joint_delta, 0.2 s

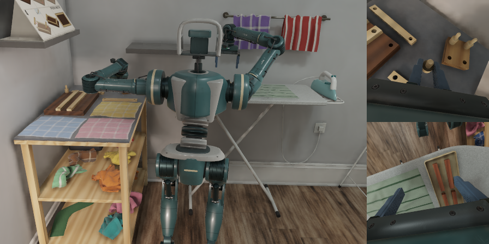R joints 144 34 -111 97 -46 98 -123, 388 -150 251, 0 0 -100, 0 100 0, 110. L joints 83 102 -74 120 -120 70 56, 415 541 100, 59 39 -71, 55 -83 0, 22. Torso joints 241. Base. Camera -1487 -74 660, 92 8 -39, 10 -99 3

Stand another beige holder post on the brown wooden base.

R500500500501500499500500 L495557500522498505524489 B500500500
